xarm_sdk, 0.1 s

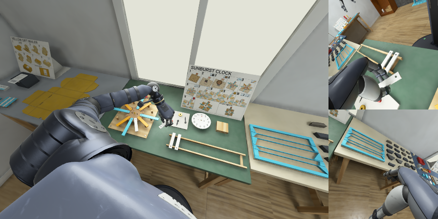R 351 -481 242, 0 0 -100, 100 0 0, 96, tips 15 -12 123, 21 106 124, 4 106 125, -13 107 122, -28 104 102. L 419 291 76, 0 -5 -100, 12 99 -5, 14, tips 15 -31 124, 24 -60 126, 6 -61 125, -10 -42 56, -22 -41 51. Base. Head 39 52. Camera 109 48 704, 48 39 -78, 63 -78 0
right.set_servo_cartesian([351.1, -480.8, 241.9, 180.0, 0.0, 90.0])
right.set_gripper_position(850)
right.move_thumb(15.0, -12.1, 123.0)
right.move_index(21.1, 105.7, 124.2)
right.move_middle(4.0, 106.4, 125.3)
right.move_ring(-12.5, 106.8, 121.6)
right.move_little(-28.2, 104.4, 102.2)
left.set_servo_cartesian([419.4, 290.9, 75.8, -177.2, 0.1, 172.9])
left.set_gripper_position(123)
left.move_thumb(15.0, -31.5, 124.5)
left.move_index(24.2, -60.1, 125.7)
left.move_middle(6.3, -60.8, 125.4)
left.move_ring(-9.7, -42.4, 55.8)
left.move_little(-21.9, -41.4, 50.9)
base.move(0.0, 0.0, 0.0)
head.move(39.1, 51.5)

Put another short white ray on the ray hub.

right.move_thumb(14.9, -12.0, 123.1)
right.move_index(21.1, 105.6, 124.2)
right.move_middle(3.9, 106.3, 125.3)
right.move_ring(-12.6, 106.7, 121.6)
right.move_little(-28.2, 104.3, 102.2)
left.set_servo_cartesian([426.6, 356.3, 77.7, -177.1, -0.6, 161.4])
left.set_gripper_position(2)
left.move_thumb(16.2, -41.2, 121.9)
left.move_index(23.3, -55.1, 124.2)
left.move_middle(6.5, -57.1, 123.2)
left.move_ring(-9.8, -42.5, 55.4)
left.move_little(-21.3, -40.6, 51.5)
base.move(0.0, 0.1, 0.0)
